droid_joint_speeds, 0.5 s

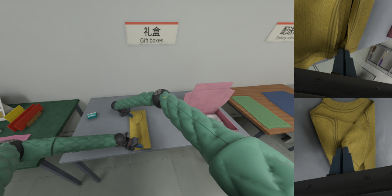R joints 77 -8 -122 51 79 -92 62, 843 101 31, 4 -61 -79, 5 -79 61, 3. L joints 52 47 -97 117 61 -28 74, 523 12 26, 5 -72 -70, 4 -69 72, 2. Torso joints 848. Base. Camera 152 -1 818, 78 -6 -63, -8 -100 0

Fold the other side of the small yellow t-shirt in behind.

[0.00, 0.00, 0.00, 0.00, 0.00, 0.00, 0.00, 0.96, 0.00, 0.00, 0.00, 0.00, -0.01, 0.00, 0.01, 0.96, 0.000, 0.000, 0.000, 0.000]
